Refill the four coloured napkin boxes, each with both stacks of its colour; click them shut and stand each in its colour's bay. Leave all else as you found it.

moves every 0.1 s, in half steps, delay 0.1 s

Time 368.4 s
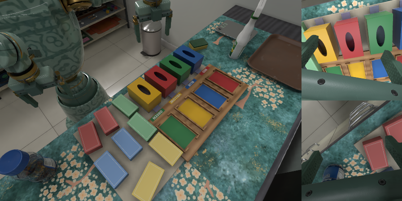C556 R409610326500600500593500536110e341546303 L500589386501600500593500536110e495565451

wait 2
L498500500
L496502500500498502500
L496504500498498502500
R498498502 L494504500498496504500
L492506497498496504500e498512500
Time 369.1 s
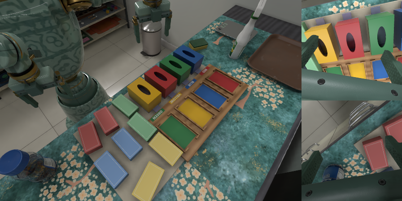C556 R409611326500600500593500536110e341546303 L499589385500600500593500537110e495566451

L490508495498496506500e500516496
R500500500 L488510495498496506500e500516494
L484512493497494508500e500518496
L483512491495494510500e498518498
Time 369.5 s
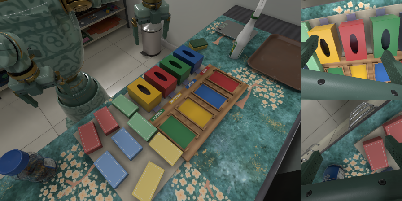C556 R409611326500600500593500536110e341546303 L498592384496600498591505540110e495569451

L481512489495494510500e498520496
L477514486495496510500e501522490
L473514480495496512500e503526488
L472514476495496512500e501526484
